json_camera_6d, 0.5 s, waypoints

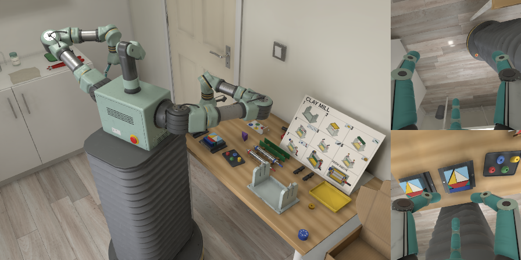R 63 -39 1767, 3 79 62, -14 61 -78, 64, tips 0 -41 143, 35 20 142, -34 19 142. L -400 -282 1863, 4 80 60, 82 31 -47, 142, tips 0 82 147, 71 -41 147, -71 -41 147. Base. Camera 1187, -4 -80 -60
{"right": {"position": [0.063, -0.039, 1.767], "rotation": [0.990, 0.059, -0.126, -0.136, 0.614, -0.777], "gripper": 0.064, "thumb": [0.000, -0.041, 0.143], "index": [0.035, 0.020, 0.142], "middle": [-0.034, 0.019, 0.142]}, "left": {"position": [-0.400, -0.282, 1.863], "rotation": [0.566, -0.514, 0.645, 0.823, 0.314, -0.473], "gripper": 0.142, "thumb": [0.000, 0.082, 0.147], "index": [0.071, -0.041, 0.147], "middle": [-0.071, -0.041, 0.147]}, "base": [0.000, 0.000, 0.000]}

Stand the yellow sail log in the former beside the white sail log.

{"right": {"position": [0.052, -0.046, 1.747], "rotation": [0.990, 0.055, -0.129, -0.135, 0.606, -0.784], "gripper": 0.064, "thumb": [0.000, -0.040, 0.141], "index": [0.035, 0.020, 0.142], "middle": [-0.035, 0.020, 0.142]}, "left": {"position": [-0.400, -0.282, 1.863], "rotation": [0.566, -0.515, 0.644, 0.823, 0.315, -0.472], "gripper": 0.142, "thumb": [0.000, 0.082, 0.147], "index": [0.071, -0.041, 0.147], "middle": [-0.071, -0.041, 0.147]}, "base": [0.000, 0.000, 0.000]}
